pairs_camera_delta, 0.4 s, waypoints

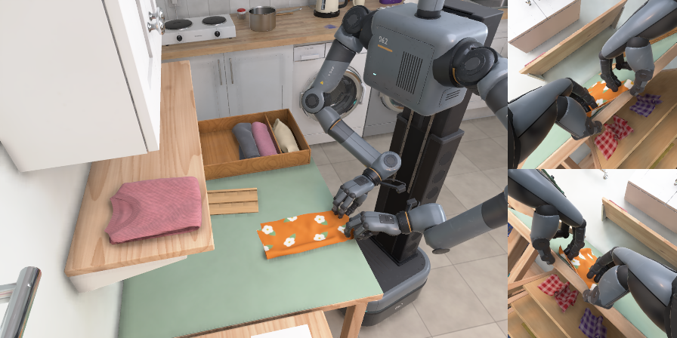R 295 145 1169, -40 85 36, -77 -10 -63, 24, tips 17 27 123, 25 67 125, 6 70 125, -13 40 67. L 314 201 1100, -47 62 63, 87 43 24, 24, tips 17 -27 123, 25 -67 125, 6 -69 125, -13 -40 66. Base. Camera 1699, -5 -77 -64

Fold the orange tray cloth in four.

R: position x=+5 y=+1 z=+1 rotation rx=-3.5 ry=-4.1 rz=+5.3 grip=-18 thumb thumb_x=+1 thumb_y=+12 thumb_z=-3 index index_x=+0 index_y=-7 index_z=-2 middle middle_x=+0 middle_y=-8 middle_z=-2 ring ring_x=+0 ring_y=+0 ring_z=-3 | L: position x=+4 y=+1 z=+2 rotation rx=+0.7 ry=-4.9 rz=+5.5 grip=-5 thumb thumb_x=+0 thumb_y=-3 thumb_z=+0 index index_x=+0 index_y=+2 index_z=+0 middle middle_x=+0 middle_y=+3 middle_z=+0 ring ring_x=+0 ring_y=+0 ring_z=-1 | base forward=+0 left=+0 turn_left=+0.0
